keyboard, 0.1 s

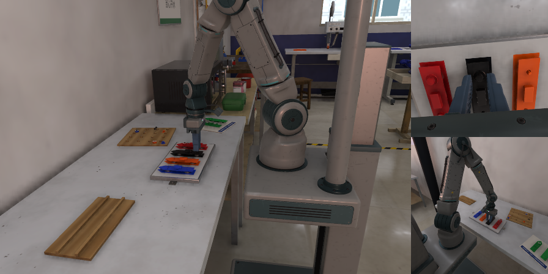R -47 449 1073, -1 100 0, -21 0 -98, 19. Base. Camera 499, -1 36 93, 100 3 0

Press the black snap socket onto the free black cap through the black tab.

> a9 r9 w14 z7
